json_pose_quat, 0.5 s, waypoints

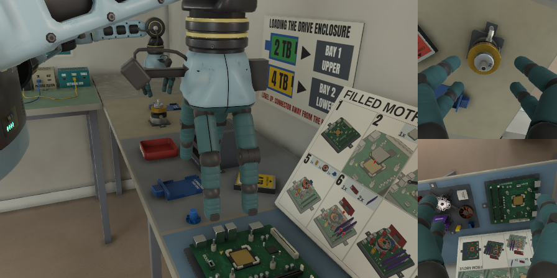R 420 -374 1073, 0 0 -100, 0 100 0, 112, tips 19 -66 131, 19 66 131, -19 66 131, -19 -66 131. L 451 516 945, 0 0 -100, -91 -41 0, 61, tips 19 39 131, 19 -39 131, -19 -39 131, -19 38 131. Base. Camera 329 -697 1248, 24 90 -38, 97 -25 2
{"right": {"position": [0.420, -0.374, 1.073], "rotation": [0.001, 0.000, -1.000, 0.000], "gripper": 0.112, "thumb": [0.019, -0.066, 0.131], "index": [0.019, 0.066, 0.131], "middle": [-0.019, 0.066, 0.131], "ring": [-0.019, -0.066, 0.131]}, "left": {"position": [0.451, 0.516, 0.945], "rotation": [0.001, 0.840, -0.543, -0.001], "gripper": 0.061, "thumb": [0.019, 0.039, 0.131], "index": [0.019, -0.039, 0.131], "middle": [-0.019, -0.039, 0.131], "ring": [-0.019, 0.038, 0.131]}, "base": [0.000, 0.000, 0.000]}

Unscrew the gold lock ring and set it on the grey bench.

{"left": {"position": [0.455, 0.523, 0.883], "rotation": [0.002, 0.857, -0.516, 0.000], "gripper": 0.062, "ring": [-0.019, 0.039, 0.131]}}
